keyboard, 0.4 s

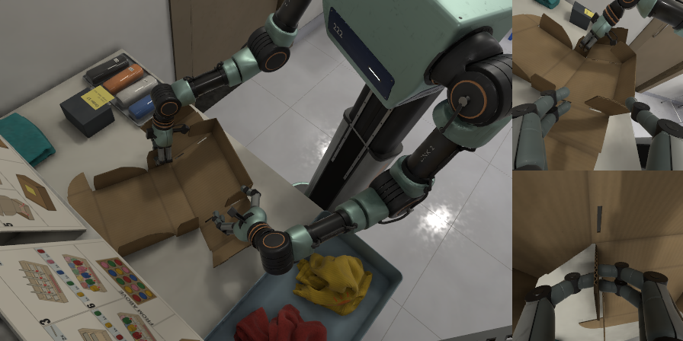R -181 1041 638, -14 97 -21, 46 -12 -88, 0, tips 0 -8 127, 12 7 129, -12 7 130. L 49 899 426, -38 56 74, 62 -43 65, 79, tips 0 49 145, 12 -48 146, -12 -48 146. Base. Camera 1080, 11 86 51, 99 -12 0

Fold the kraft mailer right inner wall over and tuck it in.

R> a23 r1 s10 i1 L> a18 f16 s33 k13 e13 j19 x1
